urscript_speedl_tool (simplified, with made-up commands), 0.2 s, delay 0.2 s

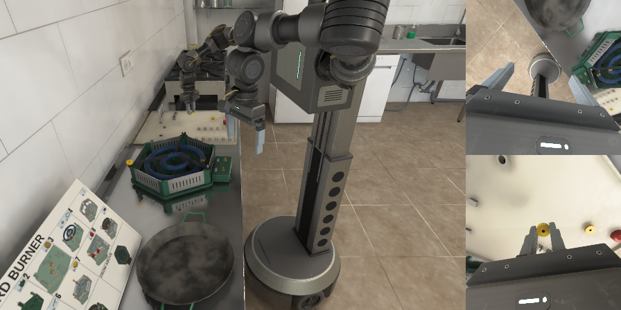R -253 709 1567, 0 100 0, 67 0 74, 24. L 28 406 699, 0 100 0, -62 0 78, 110. Base. Camera 790, -1 54 84, 100 1 0

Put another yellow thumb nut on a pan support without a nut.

right: speedl(in_tool([-0.045, -0.135, -0.035, 0.00, -0.01, -1.43]), a=5)
right: rq_move(254)
left: speedl(in_tool([0.000, 0.000, 0.000, 0.00, 0.00, 0.00]), a=5)
left: rq_move(0)
set_base([0.000, 0.000, 0.00])
